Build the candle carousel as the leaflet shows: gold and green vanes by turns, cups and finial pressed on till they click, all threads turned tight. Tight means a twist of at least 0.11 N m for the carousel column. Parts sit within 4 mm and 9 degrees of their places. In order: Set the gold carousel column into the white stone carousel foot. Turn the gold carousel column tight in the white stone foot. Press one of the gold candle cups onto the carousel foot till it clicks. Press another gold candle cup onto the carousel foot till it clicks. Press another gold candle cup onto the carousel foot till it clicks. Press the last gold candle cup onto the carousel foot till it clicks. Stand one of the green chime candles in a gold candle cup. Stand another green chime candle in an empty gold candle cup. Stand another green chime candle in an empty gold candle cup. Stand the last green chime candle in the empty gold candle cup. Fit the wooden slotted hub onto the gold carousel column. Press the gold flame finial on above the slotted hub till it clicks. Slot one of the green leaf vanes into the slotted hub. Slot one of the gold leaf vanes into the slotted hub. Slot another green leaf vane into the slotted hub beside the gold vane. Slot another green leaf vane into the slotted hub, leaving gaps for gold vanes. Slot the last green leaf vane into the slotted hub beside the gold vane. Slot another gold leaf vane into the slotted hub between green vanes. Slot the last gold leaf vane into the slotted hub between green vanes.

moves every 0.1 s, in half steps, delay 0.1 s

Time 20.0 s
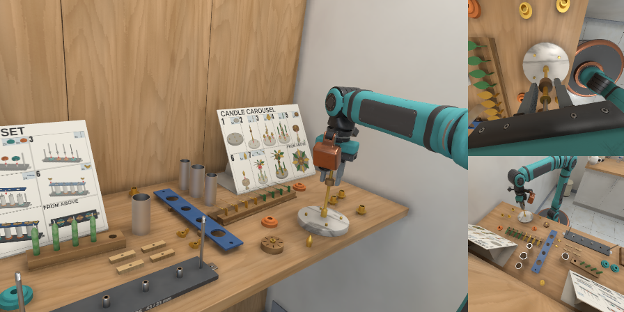C519 R576595491500600500590500456033

R501498497500426500500
hold
hold
R500498498500500500467
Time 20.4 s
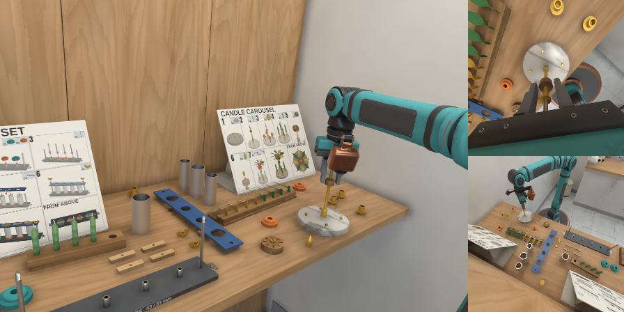C519 R576595491499600500600501497033

hold
hold
hold
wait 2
R500498498500544500500
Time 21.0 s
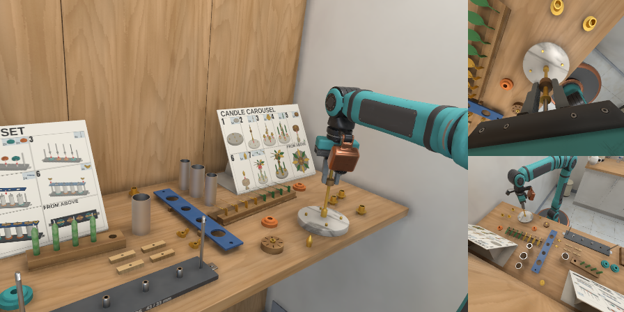C519 R576595491500600500600500496025

R500498498500588500500
R502498498500622500500
R502498500500630500500
R502498499500632500500
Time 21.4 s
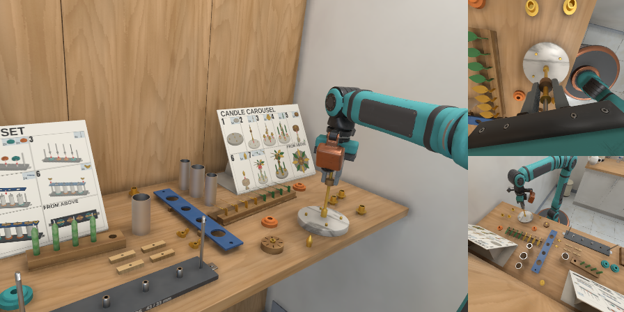C519 R576595491499600500586501449025

R502498499500632500500
R501496499500632500500
R502496497500632500500
R503496497500632500500
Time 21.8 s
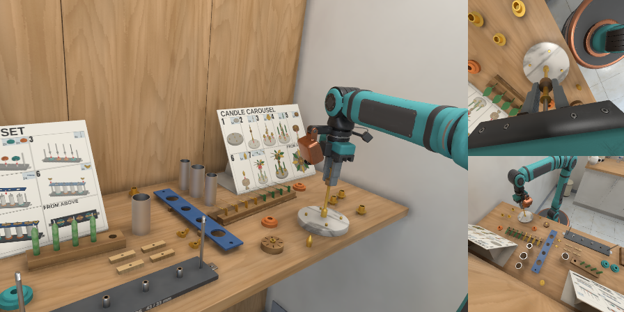C519 R576595491500600500523501403025

R503496496500632500500
R502496496498632500500
R501496498498632501500
R503496496498632501500
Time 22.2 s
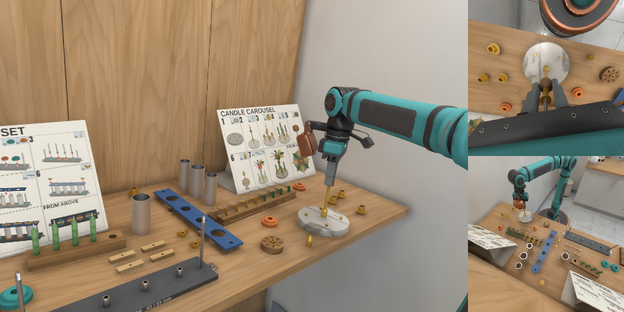C519 R576595491500600501446500416025

R502496496500632500500
R503496497500632500500
R501496498500632500500
R501496498499632502500
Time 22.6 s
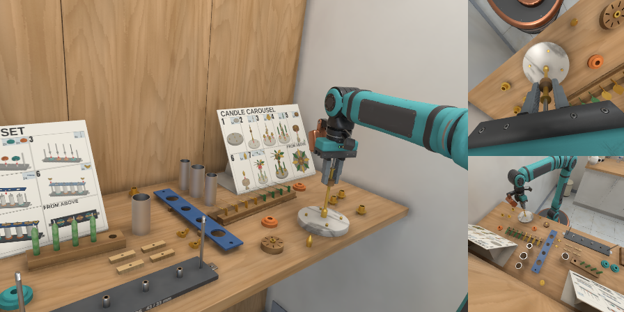C519 R576595491500600500402500480025

R500496496500632502500
R500496498500632502500
R499496498501632502500
R499496498501632502500
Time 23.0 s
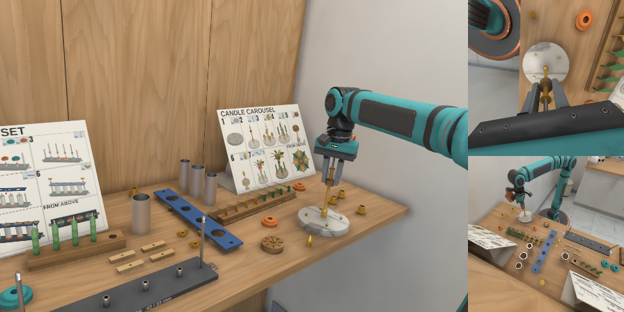C519 R577595491500600500417500556025

R500496497501632502500
R500496497502632501500
R498496499502632501500
R498496499500632500500
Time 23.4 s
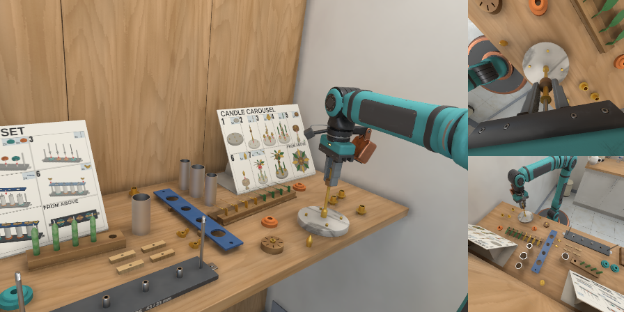C519 R577595491500600500482500598025

R498496500500632502500
R500496498500632502500
R499496498501624502500
R499496498501586502500
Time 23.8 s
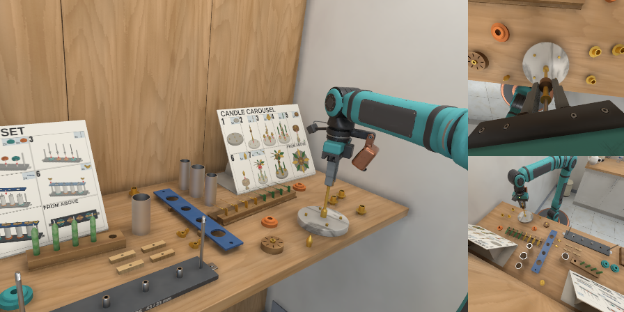C519 R577596491500600500558500582025

R499496498501544502500
hold
hold
hold
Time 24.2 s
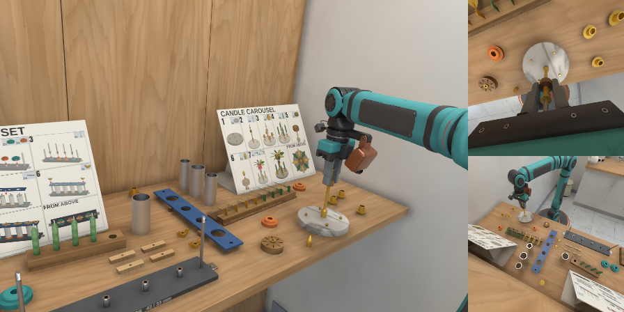C519 R576596491500600500579500562025

R500496500502500501510
R500496500502500501508
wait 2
R502498497500498500500
R501498498500488500500
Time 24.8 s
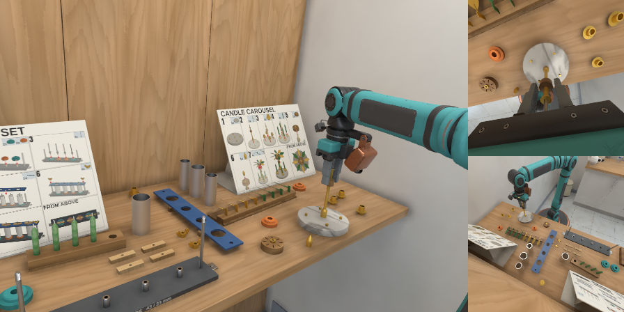C519 R576595491500600500579500561033

R501500498500472500500
R500500497500436500500
R500500497500402500500
R500498497500380500500
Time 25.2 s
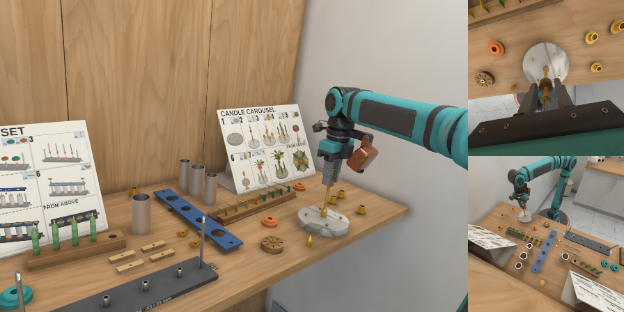C519 R576595491500600500568500573033

R502498499500372500500
R501498497502372499500
R502498498502370500500
R502496498502370500500
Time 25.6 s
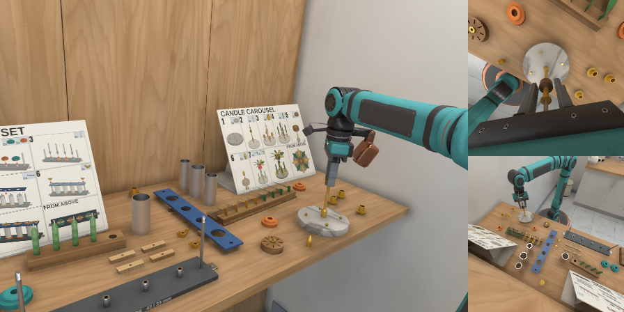C519 R576596491500600500501500600033

R502496498500370500500
R501498498500372500500
R499498497500372500500
R500498497500370500500
